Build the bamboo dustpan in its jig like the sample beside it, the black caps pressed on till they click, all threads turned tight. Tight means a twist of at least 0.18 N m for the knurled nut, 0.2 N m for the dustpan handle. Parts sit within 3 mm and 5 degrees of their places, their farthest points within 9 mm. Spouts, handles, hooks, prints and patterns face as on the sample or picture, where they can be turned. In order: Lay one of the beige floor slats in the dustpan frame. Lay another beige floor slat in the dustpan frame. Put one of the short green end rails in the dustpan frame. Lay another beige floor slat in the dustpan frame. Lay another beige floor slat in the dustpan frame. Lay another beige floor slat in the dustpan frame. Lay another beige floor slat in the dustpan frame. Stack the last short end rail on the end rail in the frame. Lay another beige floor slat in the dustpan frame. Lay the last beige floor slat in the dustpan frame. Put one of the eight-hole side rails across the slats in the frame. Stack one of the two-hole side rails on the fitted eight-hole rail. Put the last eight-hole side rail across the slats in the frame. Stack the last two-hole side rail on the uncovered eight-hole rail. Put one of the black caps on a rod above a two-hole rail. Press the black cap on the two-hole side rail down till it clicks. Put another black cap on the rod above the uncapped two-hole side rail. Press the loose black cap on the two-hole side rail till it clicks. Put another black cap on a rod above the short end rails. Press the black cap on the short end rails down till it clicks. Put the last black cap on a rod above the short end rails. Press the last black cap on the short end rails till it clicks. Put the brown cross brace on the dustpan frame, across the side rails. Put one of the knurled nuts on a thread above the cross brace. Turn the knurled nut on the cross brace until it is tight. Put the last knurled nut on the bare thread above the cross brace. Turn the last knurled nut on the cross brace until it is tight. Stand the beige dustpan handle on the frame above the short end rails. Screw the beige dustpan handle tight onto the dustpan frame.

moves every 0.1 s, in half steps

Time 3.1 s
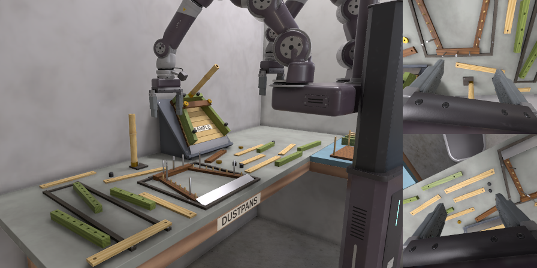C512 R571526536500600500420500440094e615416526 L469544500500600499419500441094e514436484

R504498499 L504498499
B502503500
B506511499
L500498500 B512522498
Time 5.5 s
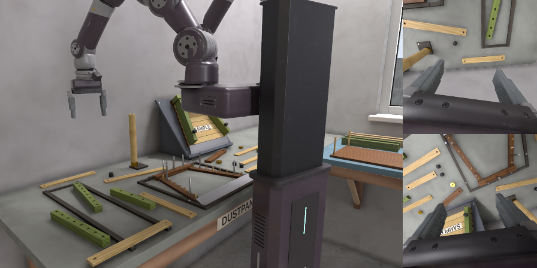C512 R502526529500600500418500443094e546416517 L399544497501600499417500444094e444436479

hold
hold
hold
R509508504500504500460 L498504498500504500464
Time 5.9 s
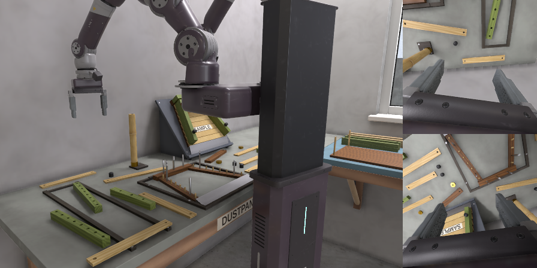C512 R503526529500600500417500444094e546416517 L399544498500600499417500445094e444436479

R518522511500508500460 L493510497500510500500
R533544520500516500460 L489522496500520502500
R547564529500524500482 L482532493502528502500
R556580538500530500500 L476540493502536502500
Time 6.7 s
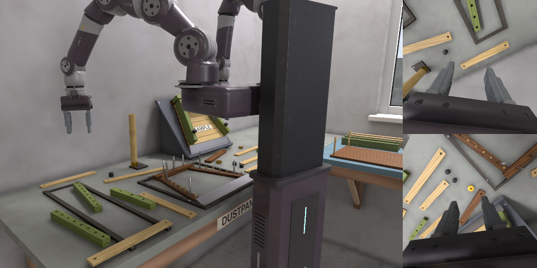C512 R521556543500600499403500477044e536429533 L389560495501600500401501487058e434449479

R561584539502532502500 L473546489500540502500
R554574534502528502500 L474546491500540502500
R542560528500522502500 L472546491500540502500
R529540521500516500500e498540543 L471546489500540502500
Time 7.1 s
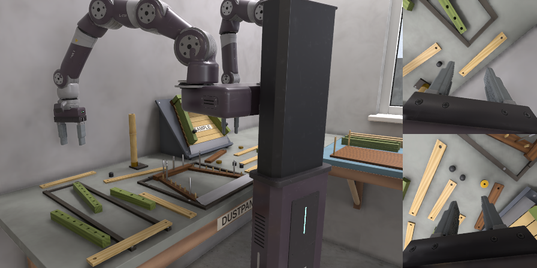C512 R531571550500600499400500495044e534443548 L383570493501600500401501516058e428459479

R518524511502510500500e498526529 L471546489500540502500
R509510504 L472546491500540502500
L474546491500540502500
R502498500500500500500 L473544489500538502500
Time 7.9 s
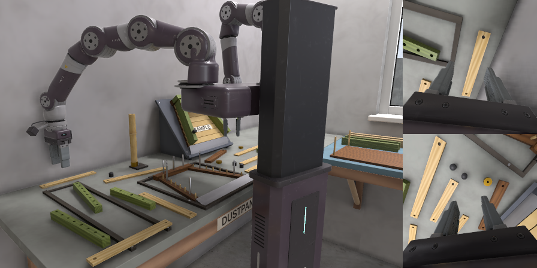C512 R532573551500600500400500498044e533446551 L372588489501600500422501562058e421481477

R504500499 L493510497498512502500
L498502498
hold
hold
hold
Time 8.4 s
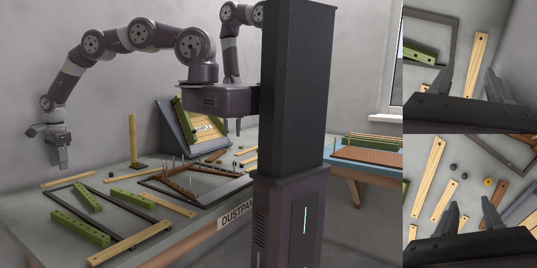C512 R533573551500600500400500498044e533446551 L372589489500600499424500565058e421484477

hold
hold
L504496497
R504498499 L504494497
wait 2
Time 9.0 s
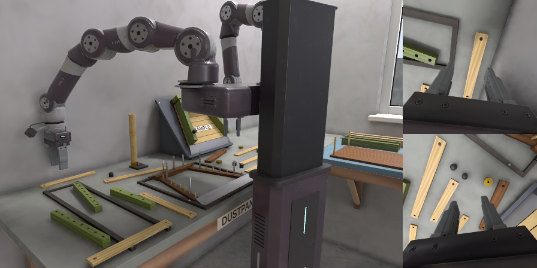C512 R533573551500600500400500498044e533446551 L372589489500600499424500565058e421483476

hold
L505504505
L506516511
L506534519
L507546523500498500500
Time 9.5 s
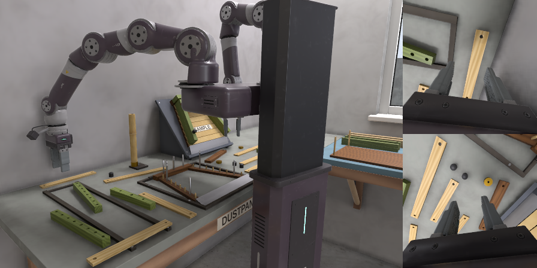C512 R533573551500600500400500498044e533446551 L372592491500600499424500565058e421487478

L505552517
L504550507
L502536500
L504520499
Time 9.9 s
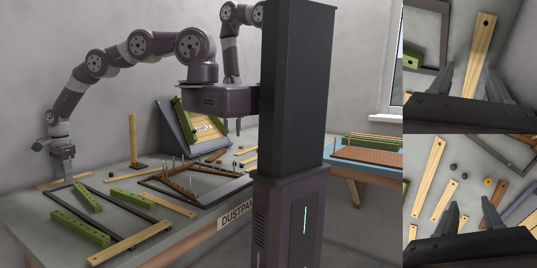C512 R533573551500600500400500498044e533446551 L373603493501600499423501564058e422498479

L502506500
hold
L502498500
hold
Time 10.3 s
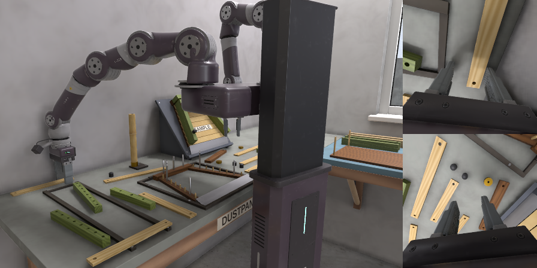C512 R533573551500600500400500498044e533446551 L373604493500600499423501564058e422499479

hold
L502488500
L502476500500500500505
L505456493502500500500
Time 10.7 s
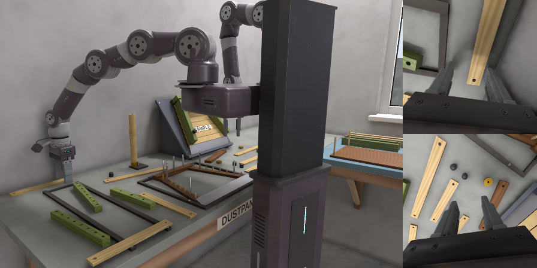C512 R533573551500600500400500498044e533446551 L372602493500600499423500564063e422497479

L509440484
L510440457
L512458428500500500500
L490474420
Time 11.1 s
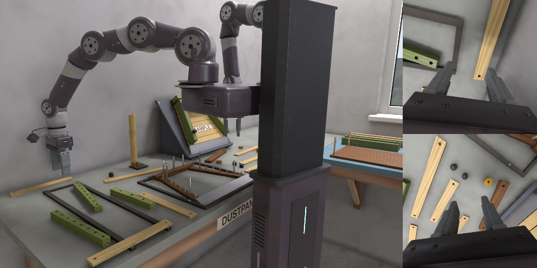C512 R533573551500600500400500498044e533446551 L374592485500600500423500564063e421483474

R502498500 L458482431
L440488455
L440492477500502500500
L458494492
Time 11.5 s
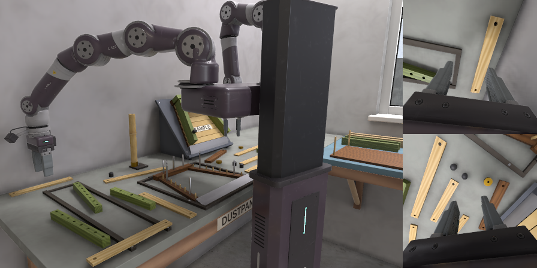C512 R533573551500600500400500498044e533446551 L363590475501600501424500565063e418490467

L475494497498500500500
L489494498
hold
L500498500
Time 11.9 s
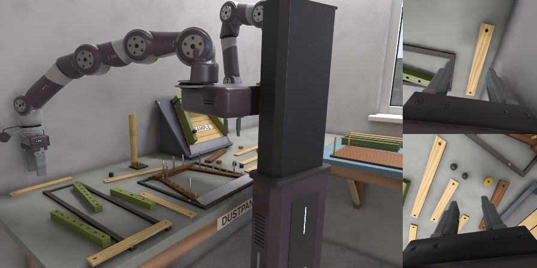C512 R533573551500600500400500498044e534446551 L360589475501600500424501565063e418495467

hold
hold
L507500507
L515504515
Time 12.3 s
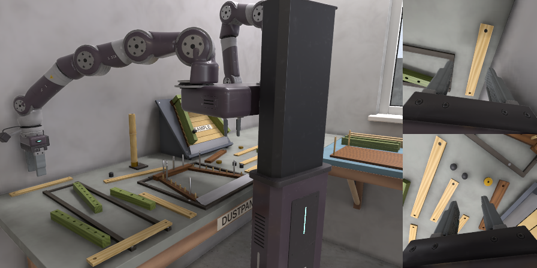C512 R533573551500600500400500498044e533446551 L360590475501600500424501564063e418496467

L524510530
L531518543
L534528550498500502500
L534540548
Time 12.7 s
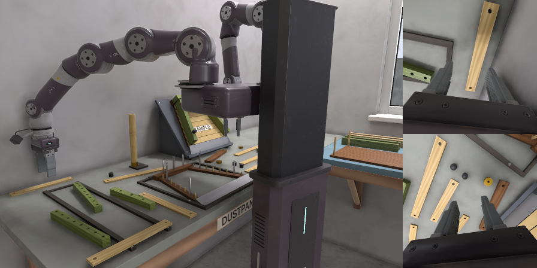C512 R533573551500600500400500498044e534446551 L365594483500600499424501565063e420494473

L523544532
L511544512
L502532502
L502520500
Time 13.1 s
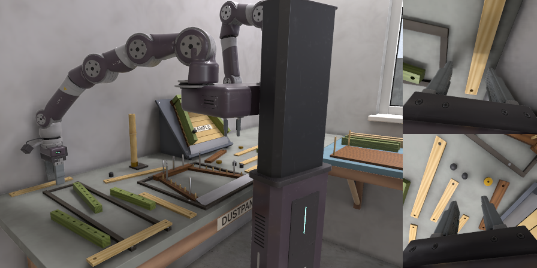C512 R533573551500600500400500498044e533446551 L368603487500600499424501565063e421502475

L502508500
hold
hold
hold
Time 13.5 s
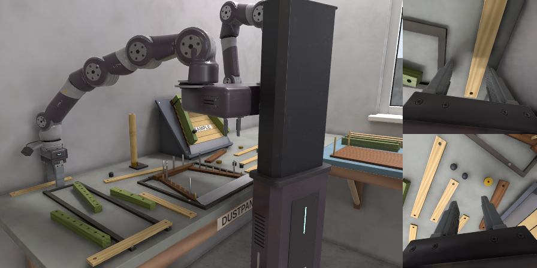C512 R533573551500600500400500498044e534446551 L368604487500600499424500565063e421504475

L504496499500500500460
L504496499500500500460
L502496500500500500460
L502498500500500500473
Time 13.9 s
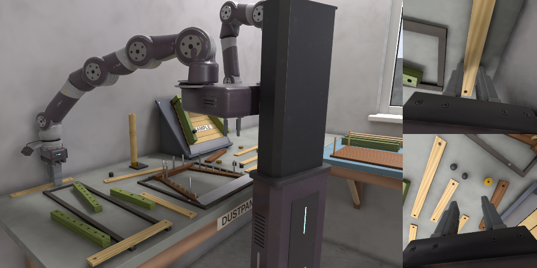C512 R533573551500600500400500498044e533446551 L368604487500600499424501565026e421504475

L502496500
L504486499
L506472501
L521452504
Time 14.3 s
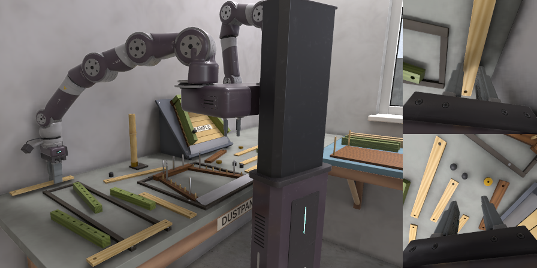C512 R533573551500600500400500498044e533446551 L368601488500600499424500565026e421501475

L540438508502500500500
L570440513
L595454516
L609466517
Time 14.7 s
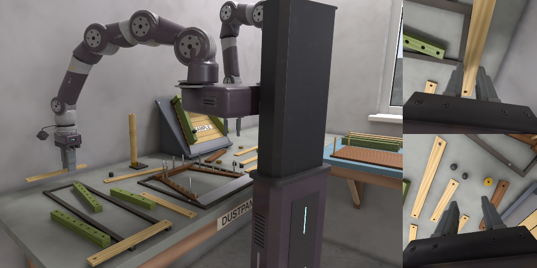C512 R533573551500600500400500498044e533446551 L383590491499600500424499565026e423479478

L612474519
L612478520
L612480520
L612480520
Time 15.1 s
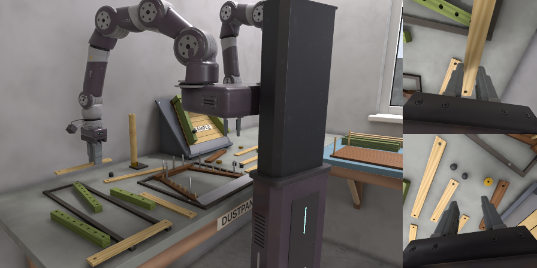C512 R533573551500600500400500498044e533446551 L405586495499600500424499565026e431465483

L612480519
L612480519
L612480520500502498500
L610480521
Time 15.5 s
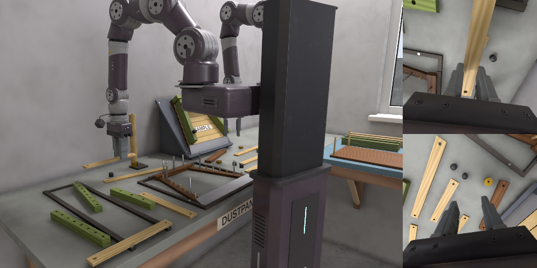C512 R533573551500600500400500498044e533446551 L428582500499600500424499565026e440457490

L610480521
L610480521
L610480521e567478542
Re500500502 L610480521e572480545
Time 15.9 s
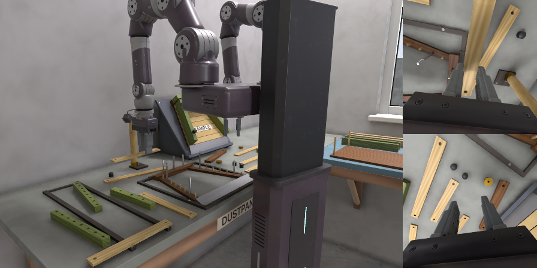C512 R533573551500600500400500498044e533446551 L450578504499600500424500565026e452452499

L608480521
L610480521
L610482519
L608486519
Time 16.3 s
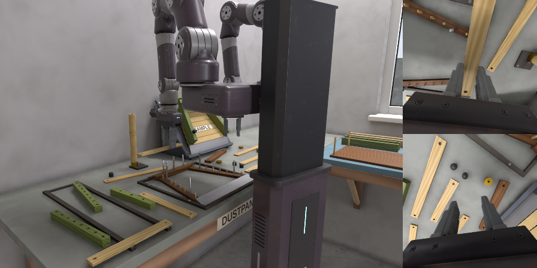C512 R533573551500600500400500498044e533446551 L472575509499600500424499565026e470447508

L604494518
L587506515
L564520512
L536524507
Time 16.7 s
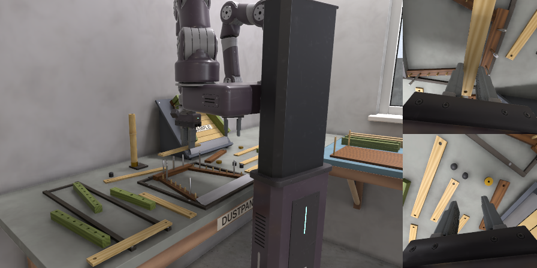C512 R533573552500600500400500498044e533446551 L488577512499600500424500565026e487449514

L517522503
L504512501
L502504498
hold
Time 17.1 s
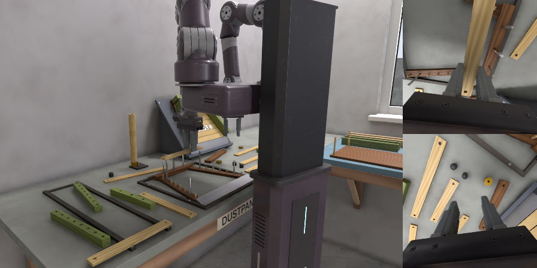C512 R533573552500600500400500498044e533446551 L489579512500600500424500565026e489452516

hold
hold
hold
L500500500
hold
L500500498
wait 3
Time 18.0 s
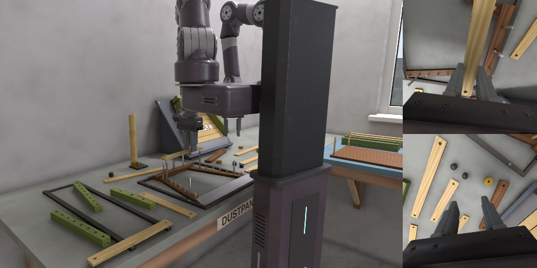C512 R533573552500600500400500498044e533446552 L489579512500600500424500565026e488452516

L500504500500502500500
L500510500
L500514500
L500518500
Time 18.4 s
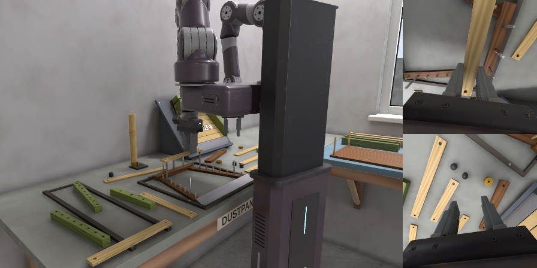C512 R533573552500600500400500498044e533446552 L489582512500600500425500566026e488454517

L500528500
L500544500
L500560500
L500564498
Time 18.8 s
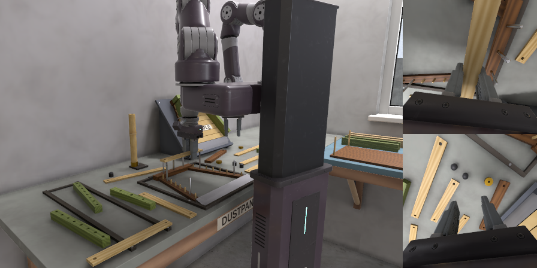C512 R533573551500600500400500498044e533446552 L489587512500600500425500566027e488460519

L500500500
hold
L501500496
hold
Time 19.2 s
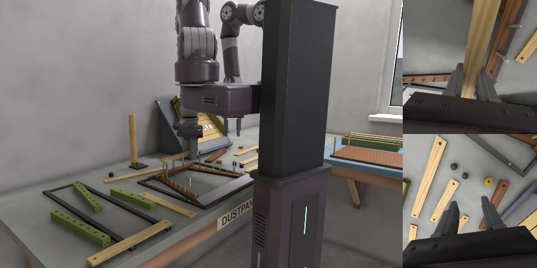C512 R533573552500600500400500498044e533446552 L489587513500600500425500566026e488460519

hold
L502498500
L504494501
L507492505
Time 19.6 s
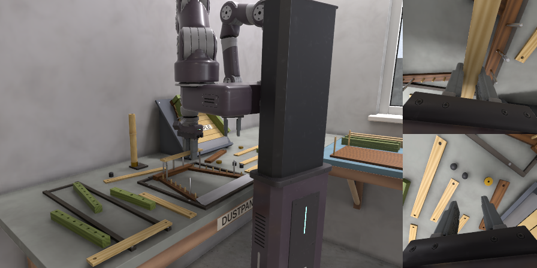C512 R533573552500600500400500498044e533446551 L489587513500600500425500566026e488460519

L507496505
L507504505500498500500
L505510503
L502510502
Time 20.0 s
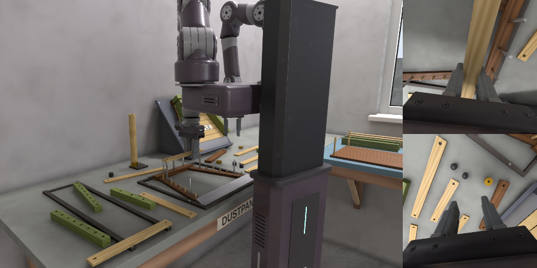C512 R533573552500600500400500498044e533446551 L490588514500600500424500565026e490460520

L500506498
hold
hold
hold
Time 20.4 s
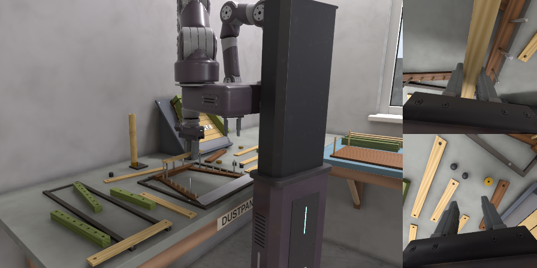C512 R533573551500600500400500498044e533446551 L490589514500600500424500565026e490461520

L502510498
L500522500
L500534500
L500542498
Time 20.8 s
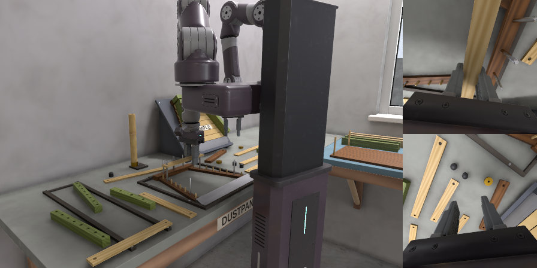C512 R533573552500600500400500498044e533446551 L490594514500600500424500565026e489466521

L502546498
L500544500
L500534498
L500522498
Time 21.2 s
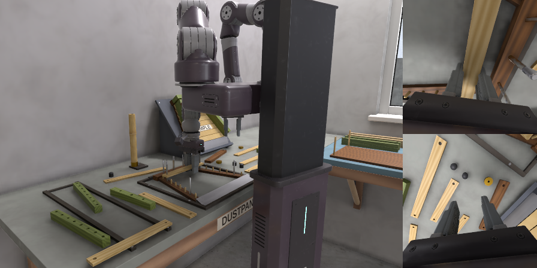C512 R533573552500600500400500498044e533446551 L490603514500600500424500565026e489475523

L502510498
hold
hold
hold
L500500500500500500513
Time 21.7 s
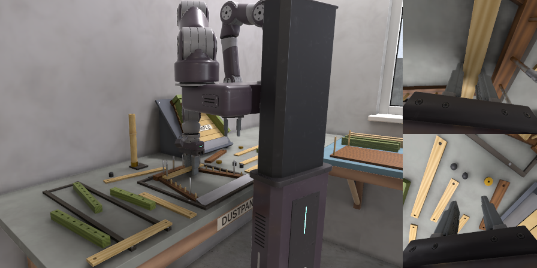C512 R533573552500600500400500498044e533446551 L490604514500600500424500565026e489477523

hold
hold
hold
L502494498
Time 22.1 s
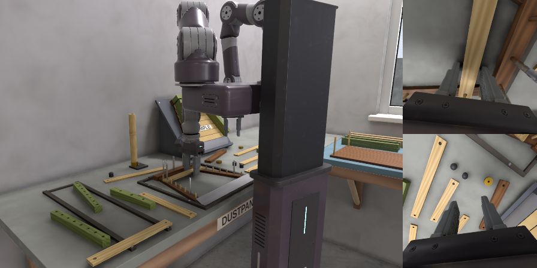C512 R533573552500600500400500498044e533446551 L490604514500600500424500565039e489477524

L502484498
L500468498500500500504
L500450498
L500442498
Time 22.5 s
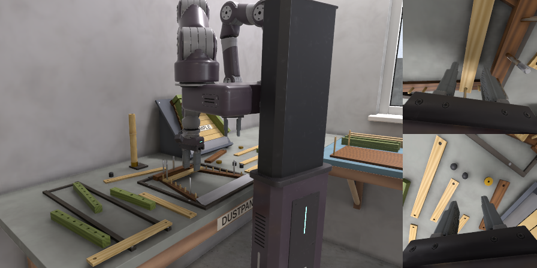C512 R533573552500600500400500498044e533446552 L490598514500600500424500565043e489471522

L502444498
L502456498
L500470498
L500482498
